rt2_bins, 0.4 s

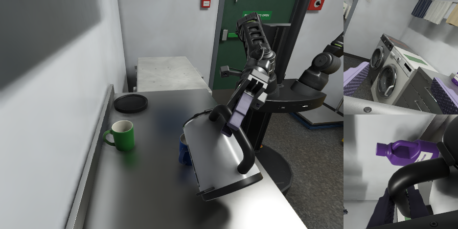R 685 -664 270, 73 -61 -30, -45 -11 -89, 23. L 522 212 183, 86 -50 -7, -46 -84 28, 110. Camera 998 -845 513, -83 13 -53, 15 99 1

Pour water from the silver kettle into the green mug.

0 128 129 129 127 126 128 255 128 128 128 128 128 128 0
